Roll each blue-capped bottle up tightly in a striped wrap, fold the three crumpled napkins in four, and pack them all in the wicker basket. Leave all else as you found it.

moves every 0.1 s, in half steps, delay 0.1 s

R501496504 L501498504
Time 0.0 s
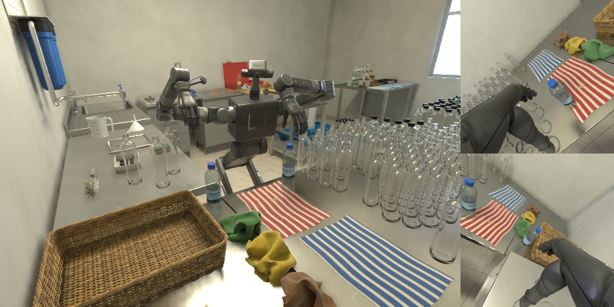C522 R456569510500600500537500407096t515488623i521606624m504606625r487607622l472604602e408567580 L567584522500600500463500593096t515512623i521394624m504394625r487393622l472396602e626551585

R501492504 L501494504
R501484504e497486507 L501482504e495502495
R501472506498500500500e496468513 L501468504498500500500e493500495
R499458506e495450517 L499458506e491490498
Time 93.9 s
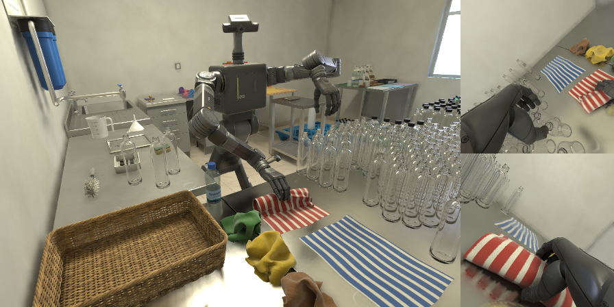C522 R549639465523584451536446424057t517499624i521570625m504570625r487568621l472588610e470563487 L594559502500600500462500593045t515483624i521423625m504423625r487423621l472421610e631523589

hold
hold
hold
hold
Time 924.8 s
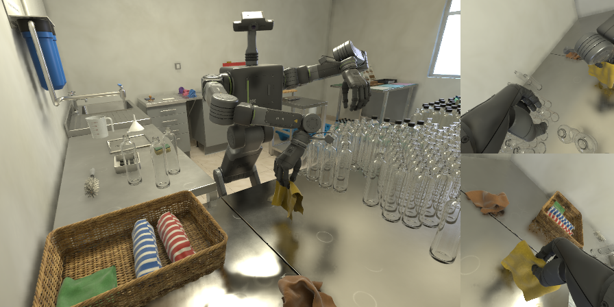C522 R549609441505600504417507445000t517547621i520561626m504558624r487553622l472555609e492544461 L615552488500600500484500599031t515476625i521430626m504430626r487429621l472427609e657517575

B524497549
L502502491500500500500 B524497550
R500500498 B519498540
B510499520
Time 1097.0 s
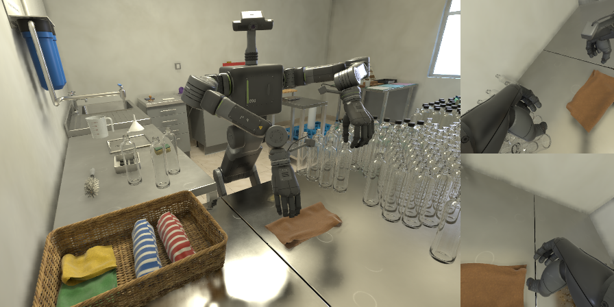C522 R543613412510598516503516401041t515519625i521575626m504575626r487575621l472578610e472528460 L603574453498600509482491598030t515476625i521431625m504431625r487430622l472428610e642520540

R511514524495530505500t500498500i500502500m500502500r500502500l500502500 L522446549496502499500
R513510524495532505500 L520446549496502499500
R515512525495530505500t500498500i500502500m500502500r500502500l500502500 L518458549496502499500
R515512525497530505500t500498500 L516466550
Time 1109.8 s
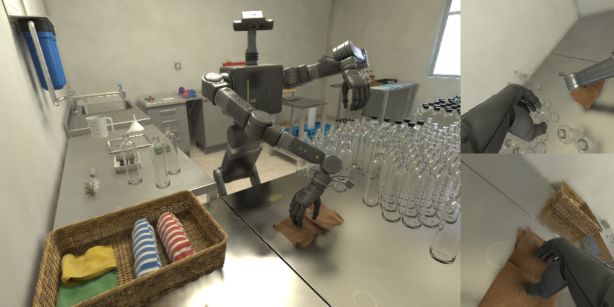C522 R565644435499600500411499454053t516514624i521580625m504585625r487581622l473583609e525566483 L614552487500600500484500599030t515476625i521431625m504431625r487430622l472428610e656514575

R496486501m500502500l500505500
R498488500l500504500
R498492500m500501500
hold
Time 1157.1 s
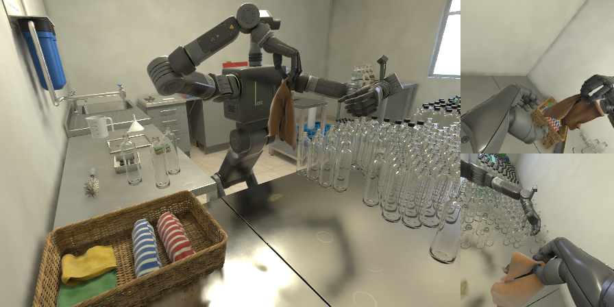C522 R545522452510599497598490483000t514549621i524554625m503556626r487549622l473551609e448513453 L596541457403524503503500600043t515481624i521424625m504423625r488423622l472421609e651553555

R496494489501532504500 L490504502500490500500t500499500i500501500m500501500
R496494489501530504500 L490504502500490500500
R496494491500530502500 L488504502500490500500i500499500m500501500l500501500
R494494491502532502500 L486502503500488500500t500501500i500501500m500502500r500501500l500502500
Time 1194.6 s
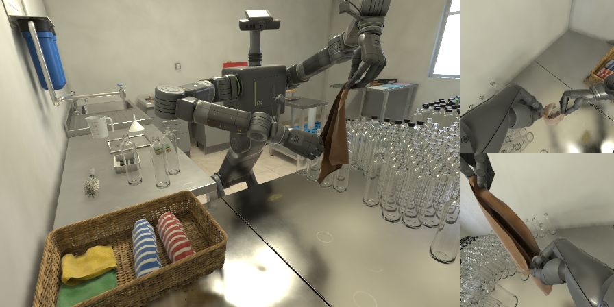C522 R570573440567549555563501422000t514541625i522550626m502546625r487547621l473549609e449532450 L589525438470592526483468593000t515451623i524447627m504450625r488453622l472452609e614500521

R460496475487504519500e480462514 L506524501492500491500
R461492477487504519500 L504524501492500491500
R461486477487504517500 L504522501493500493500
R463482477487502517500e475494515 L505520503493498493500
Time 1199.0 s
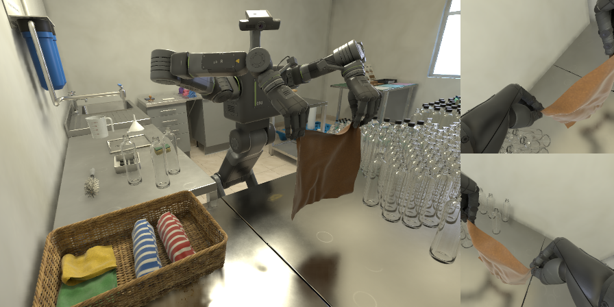C522 R546554414521597512550500413000t513542624i522551626m502546625r487547621l473549609e449507455 L596554433500600500477500597000t515451623i524447627m504450625r488453622l472452609e628507528

R504550489 L510552488
R502556491e504530487 L508560490e498526488
R501560496 L507562494
R500560500 L506564499
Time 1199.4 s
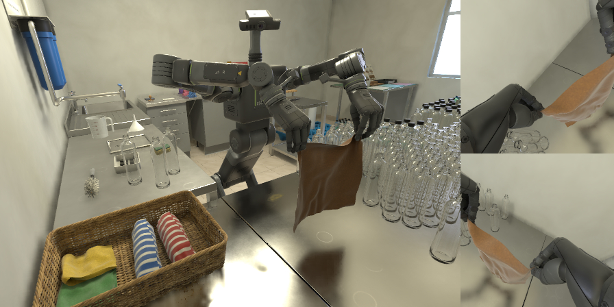C522 R547564411521597512550500413000t513542624i522551626m502546625r487547621l473549609e450511453 L598564430500600500477500597000t515451623i524447627m504450625r488453622l472452609e628513526

R499562506 L501564504
R500562510 L500564510
R495562517 L497562517
R492558522e489534498 L495558524e509520502
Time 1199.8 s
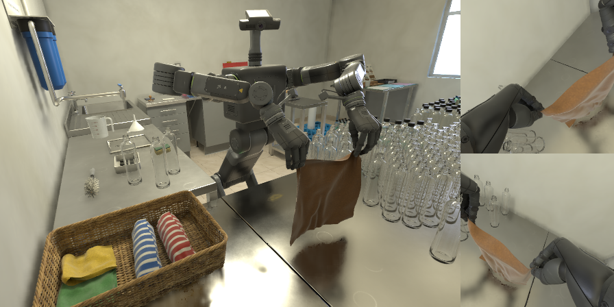C522 R547577411521597512550500413000t514542624i522551626m502546625r487547621l473549609e450516451 L598578430500600500477500597000t515451623i524447627m504450625r488453622l472452609e630519525

R488552533 L487552535
R484546542 L482544542
R483542546 L481542549
R483542548 L484544550
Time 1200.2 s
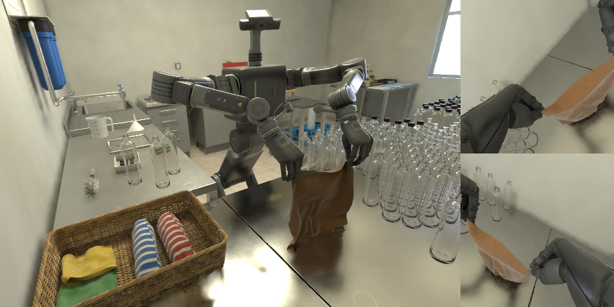C522 R545588417521597512550500413000t514542624i522551626m502546625r487547621l473549609e448522451 L596589436500600500477500597000t515451623i524447627m504450625r488453622l472452609e632523526

R483542548 L484544550
R483542548 L483542548
R481540549 L481542549e509514506
R482540551 L481540549e509512504
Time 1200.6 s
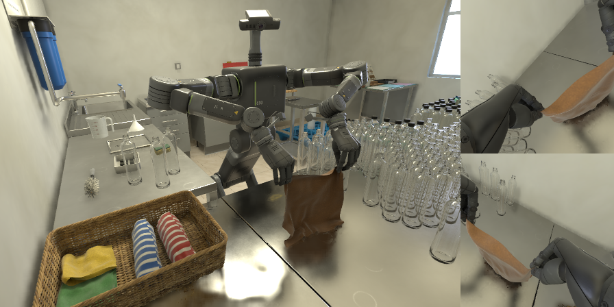C522 R541597426521597512550500413000t514542624i522551626m502546625r487547621l473549609e444527453 L592598446500600500477500597000t515451623i524447627m504450625r488453622l472452609e636527529

R482540551 L482540551502500500500
R482542551502500502500 L482540551
R482538551504500501500 L482538551504500501500
R482538551505500503500 L482538551504500501500
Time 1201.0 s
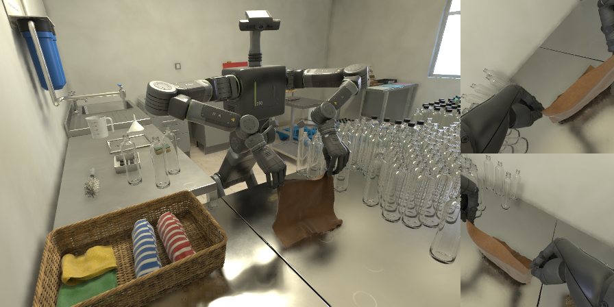C522 R537605435521597512549500413000t514542624i522551626m502546625r487547621l473549609e441531455 L588606455500600500477500597000t515451623i524447627m504450625r488453622l472452609e637530530

R482536553505500503500 L482538553506500501500
R480534555505500503500 L480534555e503518504
R479532557505500503500 L479532555506500501500e505516505
R479528555505500503500 L479530555507500503500e503516504
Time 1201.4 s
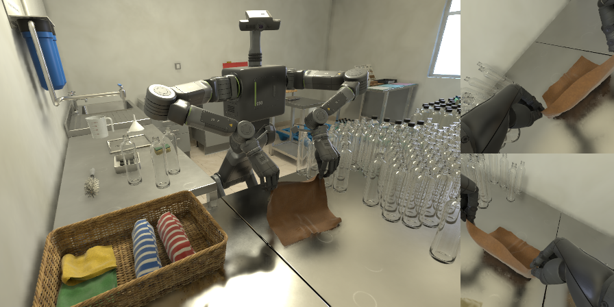C522 R533613446519597516549504413000t514542624i522551626m502546625r487547621l473549609e439535456 L585614465499600504477496597000t515451623i524447627m504450625r488453622l472452609e639535532

R480526553507500503500 L480528553507500503500e503518504
R483522548507500503500 L483522548506500501500e500516502
R487516537505500503500e493514506 L487514537506500501500e500508500
R489510529503500504500e495512505 L491510528
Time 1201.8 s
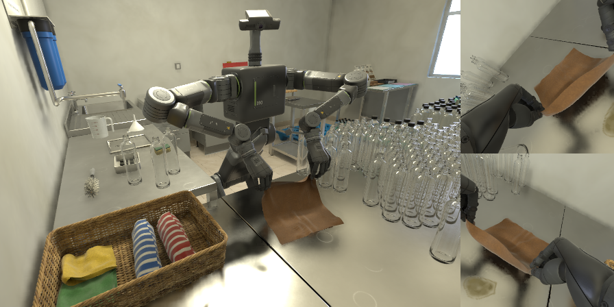C522 R529619456517597519549508413000t514542624i522551626m502546625r487547621l473549609e438537457 L580620476498600508477492597000t515451623i524446627m504450625r488453622l472452609e639538533

R495504515e493512506 L495506517
Re498504502
R500500502 L500500502502500500500
hold
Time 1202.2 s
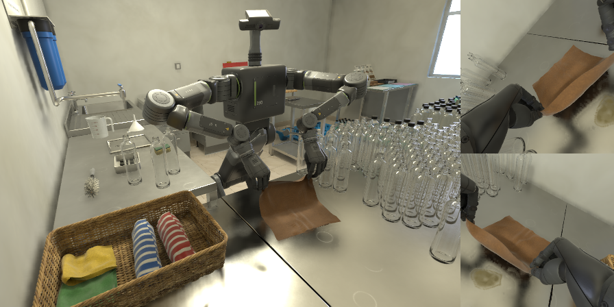C522 R528620459516597521549510414000t514542624i522551626m502546625r487547621l473549609e437539457 L579622479498599510477490597000t515451623i524446627m504450625r488453622l472452609e639539533

hold
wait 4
R500498500
hold
hold
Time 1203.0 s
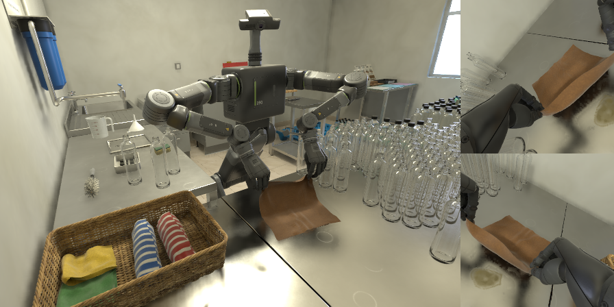C522 R528620459516597521549510414000t514542624i522551626m502546625r487547621l473549609e437539457 L579621479498599511477489597000t515451623i524446627m504450625r488453622l472452609e639539532

hold
R505494495 L503496495
R509492484502500502500 L507492486500500502500
R512490471503500504500 L511490473502500502500
R515490462504500507500 L513490465506500501500
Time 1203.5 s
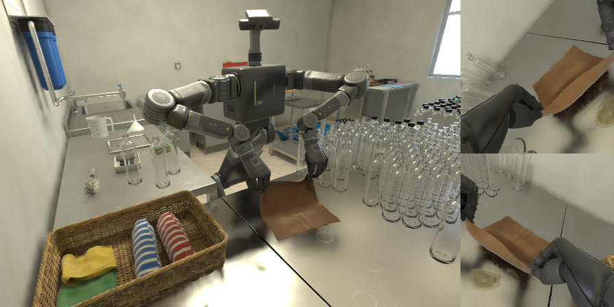C522 R528620458516596521549511414000t514542624i522551626m502546625r487547621l473549609e437539457 L580621478498599511477489597000t515451623i524446627m504450625r488453622l472452609e639538532

R518492456504498509500 L516492456509500502500
R518496449506498509500 L517494452509500502500
R520502445508500509500 L518502449509500502500
R518506445508500509500e540484476 L516508450511500502500e474498475
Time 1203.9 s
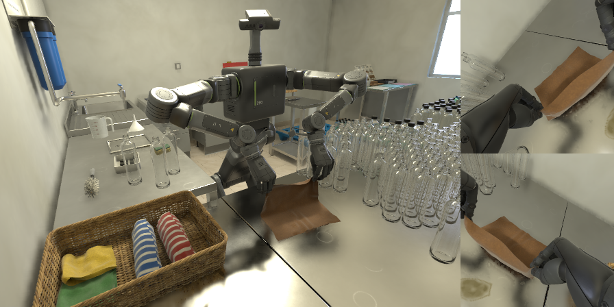C522 R531619449510596525549516414000t513542624i522551626m502546625r487547621l473549609e441537454 L582620470496599516477484596000t515451623i524446627m504450625r488453622l472452609e637537530

R516516450508498511500 L515516454513500504500
R515522452506498511500 L516522456513500504500
R516528456508500511500 L514530458511500504500
R514532458508500511500 L512532461511500502500
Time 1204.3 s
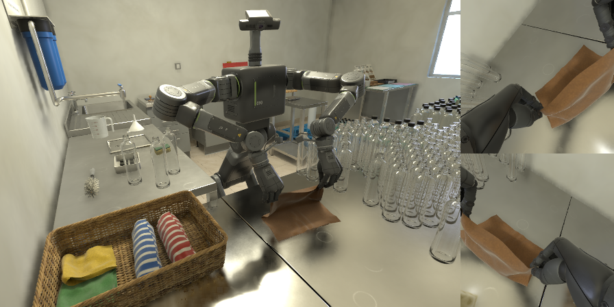C522 R534622438504595530548525416000t513542624i522551626m502546625r487547621l473549609e450534449 L585623460494597525477475594000t515451623i524446627m504450626r488453622l472452609e632538525

R514536458508498511500 L511534463511500502500
R512538461508498511500 L511536463511500502500
R511540465506498511500 L510538467511500502500
R510542469506498511500 L510540469511500502500
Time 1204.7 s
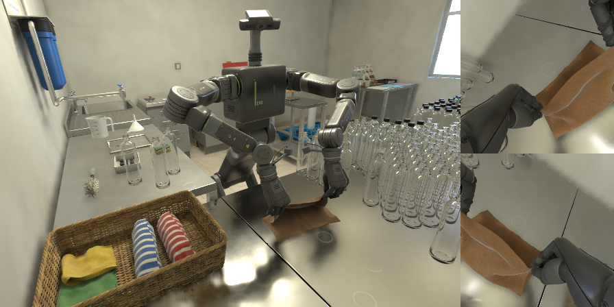C522 R537630430497593537547534418000t513542624i522551626m502546625r487547621l473549609e460536445 L588630452492594533478467592000t515451623i524446627m504450626r488453622l472452609e625545521

R509540474506498509500 L509540476509500502500m501510495
R508536478506500507500e543516491 L506536480507500503500e459548488
R505530485503500505500 L504528487504500501500e466544493
R504522491 L505520493504500499500e473534497
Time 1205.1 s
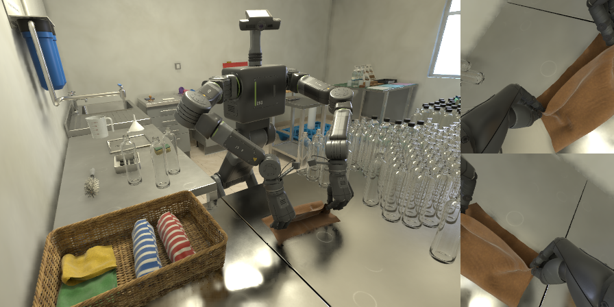C522 R538638424490591541545541421000t513542624i522551626m502546625r487547621l473549609e469540443 L589638446490591539479460589000t515450623i524446627m503450626r488453622l472452609e617554517

R504510497 L504512497e481518496
hold
R500496502
hold
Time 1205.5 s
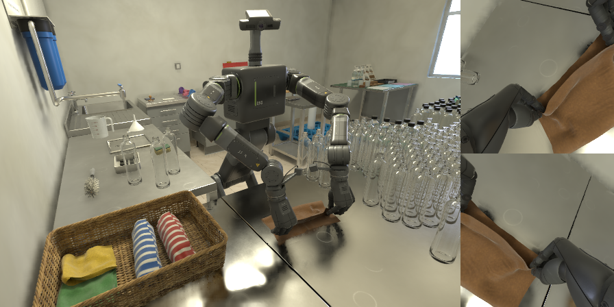C522 R539641422489590542545542421000t513542624i522551626m502546625r487547621l473549609e472541442 L590642445491591541479458588000t515450623i524446627m503451625r488453622l472452609e613558517

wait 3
R500500502t505529486i497481491m502493496l500501500 Lt504476488i495519492m502508496l500499500
R500500502500500502500t504519492i498488495m502497498r500502500l500502500 L501500504t502487494i496513495m502504497r500498500l500497500
R500502502t502501499i499503500m501507500r500508500l499510501 Lt501506500i497502498m500495500r500491500l500494500e496516503
R502500500t502499500i499500499m501505500r500505500l499505500 L500502502t500508501m501498499r500495500
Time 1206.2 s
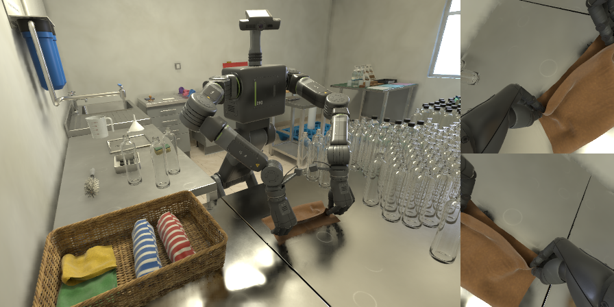C522 R539642422489590542545542421000t513543624i522552626m502547625r487547621l473550609e472541442 L590642445491591541479458588000t515450623i524446627m503450626r488453622l472450609e613558517

Rt501492500i499506499m501510500r500508501l500507500 L502500502500500502500t501515501i498497498m500492500r500493500l500492500
R502498498t501495500i499501498m501506500r500502501l501501499 L502498500t501512502i498501499m501496500r500498500l500496500e495512503
R501498496t501491500i499507499m501509500r500507500l500505499 L502498500t501514501i498494499m501492500r500493500l500493500e492514502
R501496496t500496500i500503500m500503500r500504500l500504500 L504498497t500504500i499496500m500497500r500496500l500496500e490512500
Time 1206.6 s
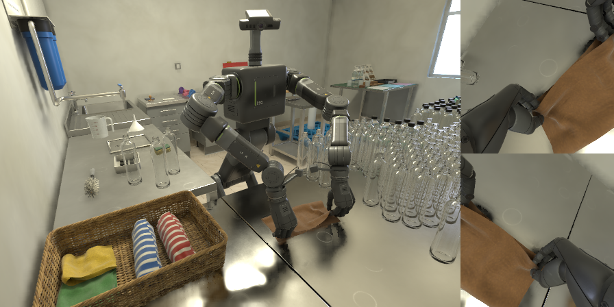C522 R539642421488590542544542421004t515538624i521556625m504557625r487556622l473558609e473542442 L590642444490591541479458588004t515463624i521444625m504443625r488445622l472442609e613561517

R500492490t500493501i500508501m500506501r500508500l500508500 L509492492t500506500i500492500m500493500r500492500l500492500e489506498
R498486482t500497500i500504500m500503500r500505500 L516488491t500501500i501496501m500497500r500496500l500496500e491504496
R496472478498500498500t500492500i500508500m500508500r500508500l500508500 L520474490t500506500i501493500m500493500r500492500l500492500e497492496
R494458481t500498500i500501500m500501500r500502500l500502500 L519460492498500498500t500502500i500498500m500498500r500497500l500497500e510484500
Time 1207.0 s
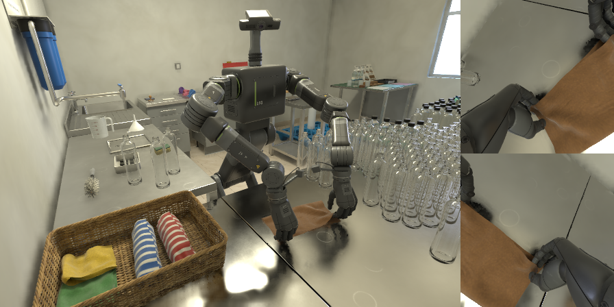C522 R539641419488590542544542421017t515531624i521563625m504563625r487563622l473565609e473542442 L592641443490591541479458588018t515470624i521437625m504437625r488437622l472435609e612562517

R493444487495500497500t500494500i500505500m500505500r500505500l500506500 L515444495493500497500t500505500i500494500m500494500r500494500l500494500e528474509
R493436495493500495500t500497500i500502500m500502500r500503500l500503500 L513436502489500498500i500496500m500496500e544468514
R496436501491500496500t500496500i500504500m500504500r500504500l500504500 L510428508487500498500
R497446505491502496500 L507430515489500498500
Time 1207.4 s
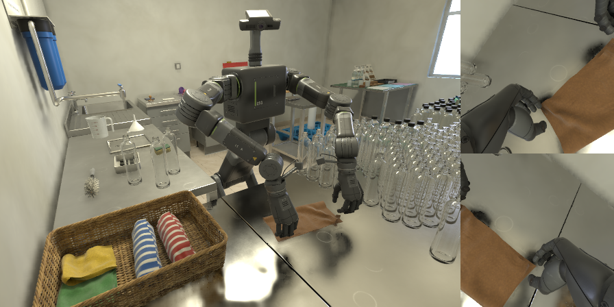C522 R538632415490592539546539420028t515525624i521568625m504568625r487569622l473571609e468537443 L595632441491592538479461590029t515475624i521431625m504431625r488431622l472429609e617558519

R497452507489504496500m500502500 L506430519489502498500
R496454509489506496500t500499500i500501500r500501500l500501500 L504432522489502498500
R494458511491508498500 L503434526487502498500
R495462513492508500500t500499500i500501500m500501500r500501500l500501500 L502436530487504496500
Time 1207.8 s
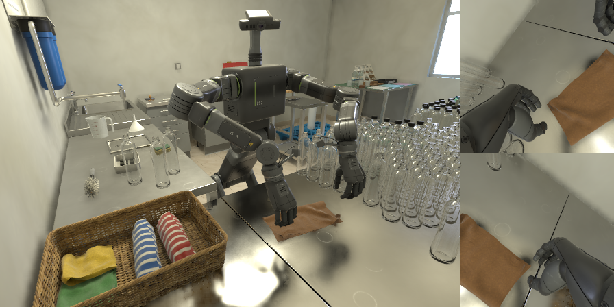C522 R537622416494594532545531416032t515523624i521570625m504571625r487571622l473573609e462532444 L596618444493595530479469593031t515476624i521430625m504430625r488430622l472428609e627551523

R496468513492510500500e487482505 L504434532489504498500e541466531
R496472513492510500500t500499500 L504434532491502498500e537462529
R496478513492510500500 L506434531491502498500
R498482513492512500500t500499500i500501500m500501500r500501500l500501500 L506436529491502498500
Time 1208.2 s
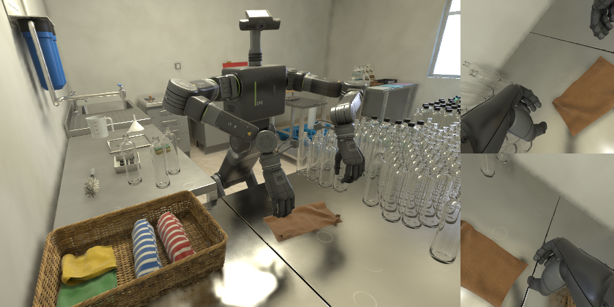C522 R536616418497596527539526412034t515523624i521571625m504571625r487572622l473574609e459529446 L597606449495597522480477595031t515476624i521430625m504430625r488430622l472428609e636544530

R500484512492514500500 L506436529494502499500
R500486512490516500500t500499500 L506436529494502499500
R502486512490518500500 L508434531494502499500
R505486513492520500500t500499500i500501500m500501500r500501500l500501500 L508434531494502499500
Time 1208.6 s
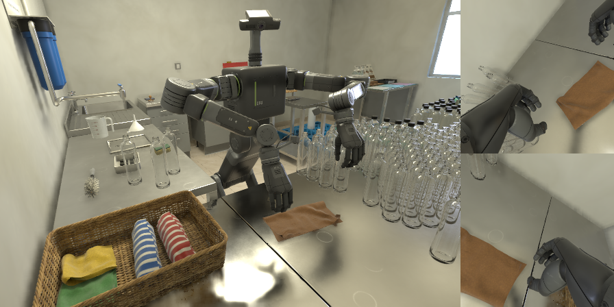C522 R536613419499598521531521407036t515522624i521572625m504572625r487573622l473574609e457528446 L598593454497599517481483597031t515476624i521430625m504430625r488430622l472428609e642539535

R505488515492522502500 L508436531494502499500e520464527
R507490515492524502500t500499500 L508438531
R509490514492526502500 L511438533496502499500
R509492514492528502500t500499500i500501500m500501500r500501500l500501500 L511440534496502499500
